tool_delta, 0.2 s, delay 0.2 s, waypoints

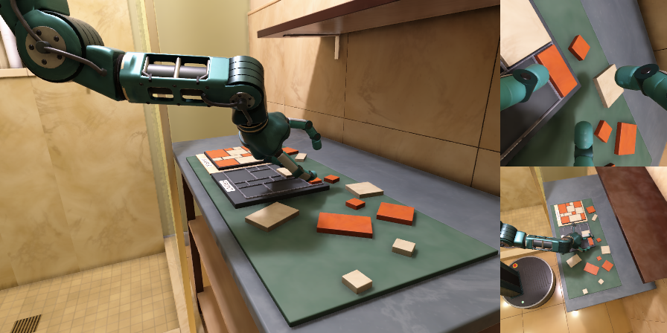R 107 194 610, 71 61 34, 65 -40 -65, 64, tips 0 -42 153, 34 20 153, -34 20 153. Base. Camera 271, -1 31 95, 100 5 0

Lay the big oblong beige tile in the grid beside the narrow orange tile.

R402519421521513482498t500502499i500500500m500500500 B500500500
